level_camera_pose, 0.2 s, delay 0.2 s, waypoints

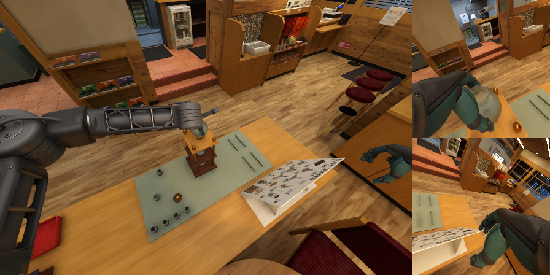R 529 403 193, 0 100 0, 32 0 95, 62, tips 15 8 125, 23 85 126, 6 85 126, -10 41 66. L -35 464 425, 25 96 13, 47 0 -89, 73, tips 16 -2 124, 23 -90 125, 6 -90 125, -10 -43 56. Head 13 52. Camera 814, 0 78 62, 100 0 0
R632601298500600500532500595062t500500500i500500500m500500500r500500500 L491616356525596513547500411073t500500500i500500500m500500500r500500500 E500500

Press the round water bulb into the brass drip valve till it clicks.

R632601298500600500532500595063r500500499 L491616356524596512547499412057t504444485i498528497m499528495r500501500 E499500
